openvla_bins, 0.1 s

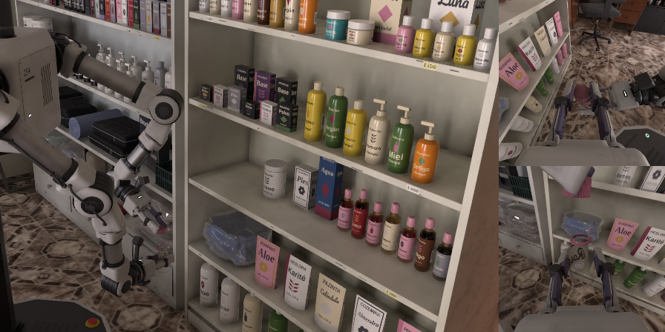R -271 292 1766, 48 -16 86, 87 4 -48, 40. L -282 188 1746, 69 63 -34, -61 27 -75, 26. Camera 1508, 4 -92 -38

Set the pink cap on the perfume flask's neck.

128 128 128 128 128 128 76 127 132 127 125 133 125 43
